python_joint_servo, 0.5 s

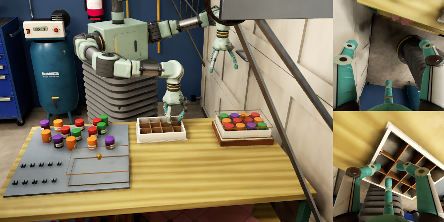R joints 91 16 -98 82 -119 100 -24, 545 -48 65, 0 0 -100, -51 -86 0, 42, tips 0 -29 147, 25 15 147, -25 14 147. L joints 114 51 -100 97 -115 120 -73, 491 308 234, 0 0 -100, 22 -98 0, 142, tips 0 82 147, 71 -41 147, -71 -41 147. Torso joints 288. Base. Camera 1550 -906 769, -69 56 -45, 63 78 0
right.servo_j([1.596, 0.279, -1.705, 1.437, -2.070, 1.739, -0.421])
right.gripper.move(0.042)
right.move_thumb(0.000, -0.029, 0.147)
right.move_index(0.025, 0.015, 0.147)
right.move_middle(-0.025, 0.014, 0.147)
left.servo_j([1.996, 0.893, -1.750, 1.695, -1.998, 2.086, -1.267])
left.gripper.move(0.142)
left.move_thumb(0.000, 0.082, 0.147)
left.move_index(0.071, -0.041, 0.147)
left.move_middle(-0.071, -0.041, 0.147)
torso.move(0.288)
base.move(0.000, 0.000, 0.000)

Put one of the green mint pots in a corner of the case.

right.servo_j([1.680, 0.580, -1.712, 1.922, -2.059, 1.757, -0.446])
right.gripper.move(0.050)
right.move_thumb(0.000, -0.033, 0.146)
right.move_index(0.029, 0.017, 0.147)
right.move_middle(-0.029, 0.017, 0.147)
left.servo_j([1.997, 0.894, -1.749, 1.696, -1.999, 2.086, -1.267])
